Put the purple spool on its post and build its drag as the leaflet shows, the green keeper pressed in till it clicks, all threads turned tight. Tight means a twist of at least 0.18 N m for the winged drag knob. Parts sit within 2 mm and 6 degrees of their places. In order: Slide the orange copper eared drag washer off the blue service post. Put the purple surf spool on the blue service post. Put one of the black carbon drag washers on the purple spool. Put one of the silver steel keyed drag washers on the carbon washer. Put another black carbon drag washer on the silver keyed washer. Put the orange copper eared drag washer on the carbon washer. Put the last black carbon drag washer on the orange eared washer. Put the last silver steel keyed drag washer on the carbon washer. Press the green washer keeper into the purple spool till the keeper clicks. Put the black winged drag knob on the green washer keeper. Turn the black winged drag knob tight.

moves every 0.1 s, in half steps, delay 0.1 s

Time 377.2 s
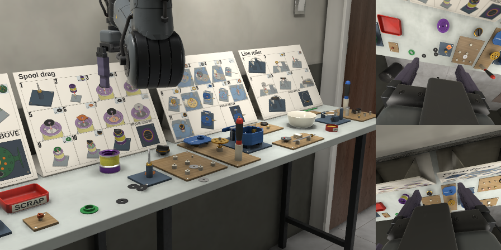C516 R475550620500600500575500566094e541451617 L463550524500600500575500566094e488524442

hold
R500506500 L500506500
R500518500e500518500 L500518500e500518500
R500532500e500534500 L500532500e500536500
R502536499e501538502 L502536499e498542501
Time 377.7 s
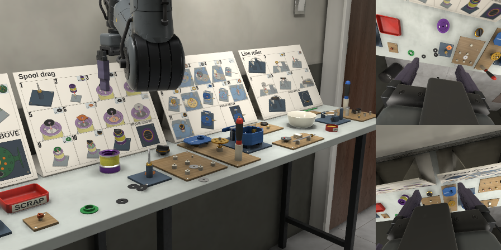C516 R475553620500600500575500566094e541453616 L462553524500600500575500566094e488525442

R500528500e501528502 L500528500e500532500
R498514501e500514500 L498514501e500516500
hold
hold
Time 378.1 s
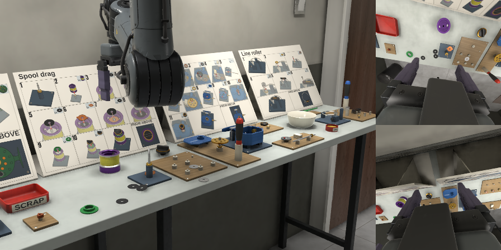C516 R475558620500600500575500566094e541459617 L463558524500600500575500566094e488532442

hold
hold
R521500497 L508510503500486500460
R547500496 L515522508500470500460
R578500495 L522530513500450500460
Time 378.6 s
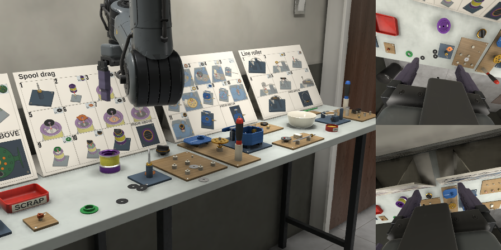C516 R476558620500600500575500566094e543459617 L463559524500600500572500569094e488532442

R597500492 L524534516500434500500
R607502492 L523534514500428500460
R610502489 L520532511500426500462
R610500489e601486510 L516532510500426500500
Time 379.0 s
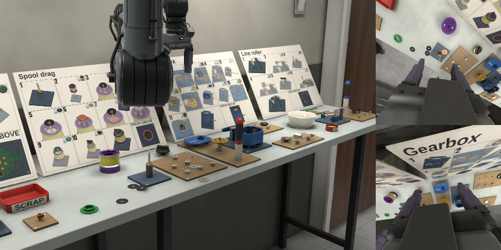C516 R496558619500600500575500566094e563459623 L468566528500600500534500594061e483532441

R610500492 L515532511502426499500
R608500493 L515532508502426499500
R604502489 L515530508500426500500
R581502490 L512532508500426500500
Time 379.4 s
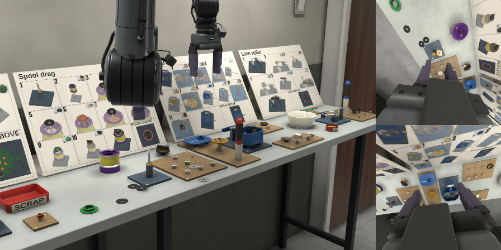C516 R520558617500600500575500566094e586456623 L471573530500600500478500597038e479531441

R556500497 L509534508500426500500
R528500499 L511536506500426500500
L512540508501426502500
L512550508500430500500
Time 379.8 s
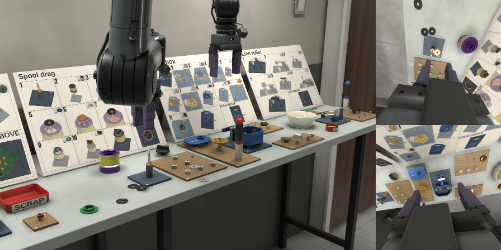C516 R534558615500600500575500566094e599456621 L474580531501600500429500570038e476532442

L512562508500438500500
L514582507500462500500
L511594506
L507582505
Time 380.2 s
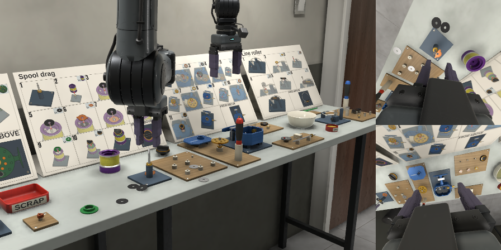C516 R534558615500600500575500566094e599456621 L477595533500600500406500533038e482532446

L504558502
L500530500501500502500
hold
hold
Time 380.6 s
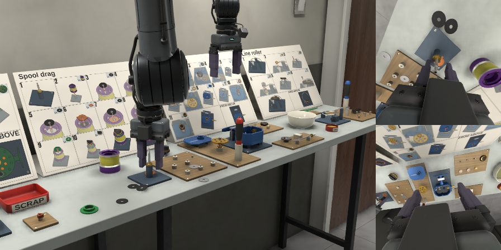C516 R534558615500600500575500566094e599456621 L478608534500600500405500532038e491532449

hold
L497510500
L497520500
L500520500
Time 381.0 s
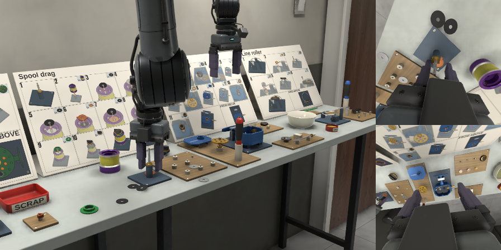C516 R534558615500600500575500566094e599456621 L477610534500600500405500532038e491532449

L500514500
L500508500
hold
hold
L500504500500500500487
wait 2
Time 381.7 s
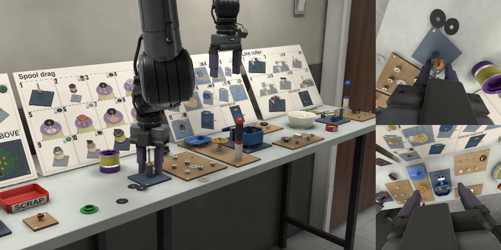C516 R534558615500600500575500566094e599456621 L477612534500600500405500532038e493532450

hold
hold
hold
L500504500500500500497
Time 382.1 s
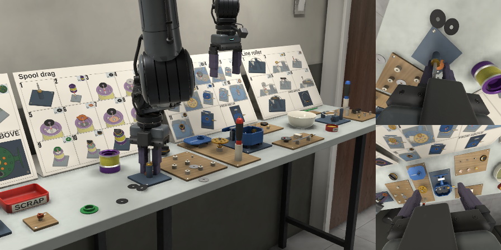C516 R534558615500600500575500566094e599456621 L477612533500600500405500532026e493532450

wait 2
L495492507
L487482519
L469484543
L456496559497500500500
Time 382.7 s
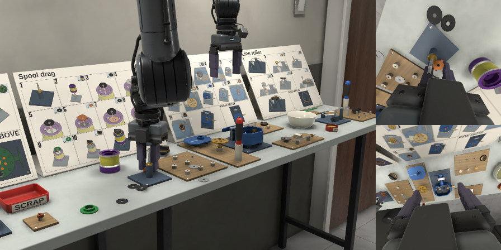C516 R534558615500600500575500566094e599456621 L475610536500600500405500532026e492533451

L461508553
L477514531e489500536
L491518511
L496516501500500500509
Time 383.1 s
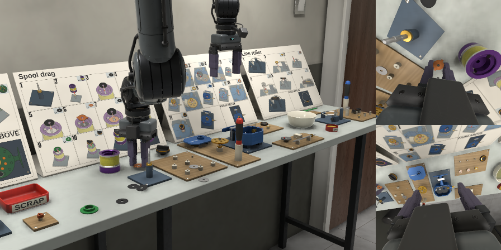C516 R534558615500600500575500566094e599456621 L468612546500600498405501532026e489533463

hold
hold
hold
hold
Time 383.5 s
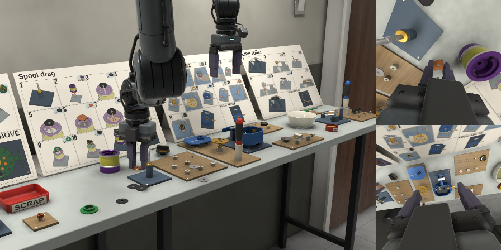C516 R534558615500600500575500566094e599456621 L468613546500600499405501532028e489533464

hold
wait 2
L500480500500514500540
L497460500500530500540
L487454498500548500531
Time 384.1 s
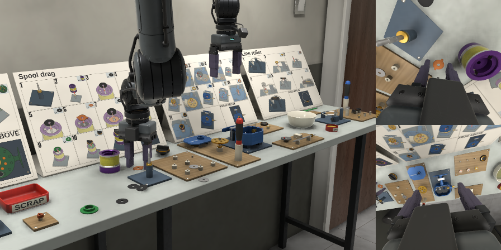C516 R534558615500600500575500566094e599456621 L468612546500600499407501536050e488533463

L482456497502564499500
L475462495502572499500
L471468494500574500500
L468476494500572500500
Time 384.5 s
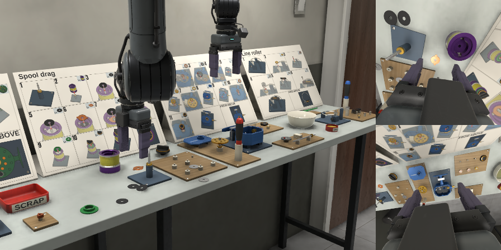C516 R534558615500600500575500566094e599456621 L464602545500600500432500573075e484533459

L465482493500572497500
L458486491500572497500
L455490491500570500500
L458498491500558500500
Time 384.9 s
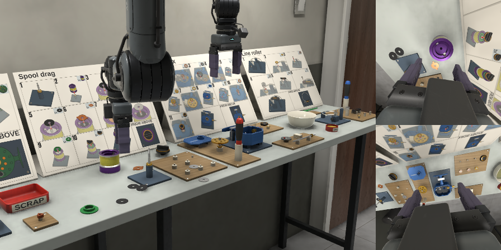C516 R534558615500600500575500566094e599456621 L456597544500600500481500598081e483533458

L465506493500544500500
L480506496500524500500
hold
L500500500500500500500
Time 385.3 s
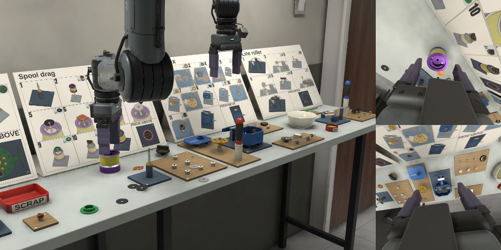C516 R534558615500600500575500566094e599456621 L449598542500600500515500599081e482533459

hold
L500502500
L500520500
L499538498
L499548498
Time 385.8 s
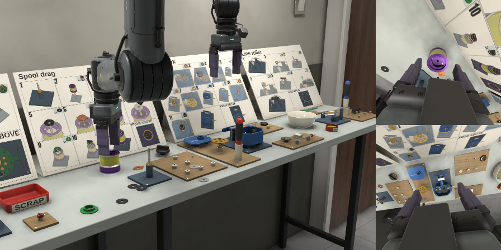C516 R534558615500600500575500566094e599456621 L449600542500600500516500599081e482533459

L499548498
L500536500
L500522500
L500512500
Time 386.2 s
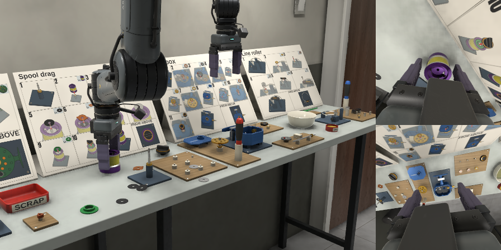C516 R534558615500600500575500566094e599456621 L449609542500600500515500599081e480533460

hold
hold
L500498500501500502460
L500500500500500500460
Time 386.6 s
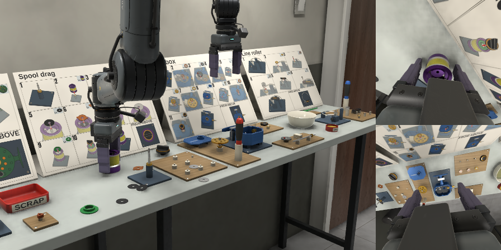C516 R534558615500600500575500566094e599456621 L449611542500600500515500599081e479533460

L500500497500500500460
L500500500
L500500500500500500460
L500500500500500500460
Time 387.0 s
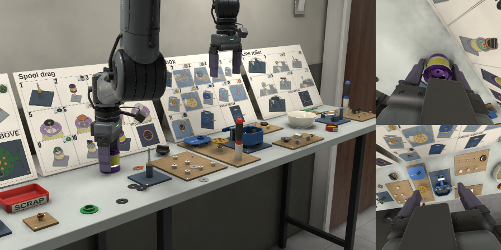C516 R534558615500600500575500566094e599456621 L449611542500600500516500599061e479533460

L500500500500500500490
L500500500500500500490
L500500500500500500490
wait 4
L500484500
L503464497500504500500
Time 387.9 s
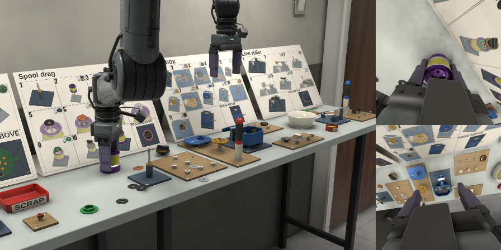C516 R534558615500600500575500566094e599456621 L449611542500600500516500599058e479533460

L519442491500510500500
L537426481500516500500
L554428471499522498500
L568440465499526498500
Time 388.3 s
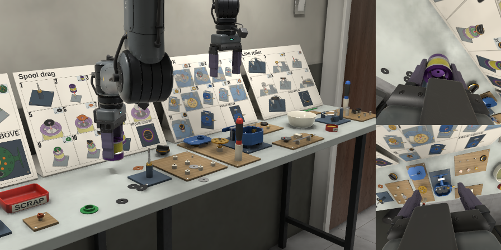C516 R533558615500600500575500566094e599456621 L453599540499600501522499597058e483533455

L576454460500526500500
L579464457500524500500e523492448
L572476461499520498500
L559490473499514498500
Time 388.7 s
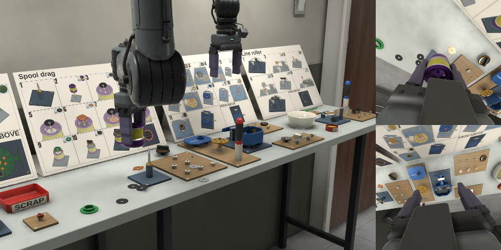C516 R534558615500600500575500566094e599456621 L469588531499600501541500591058e489532443

L535504483
L516512491500502500500
L506510498
hold
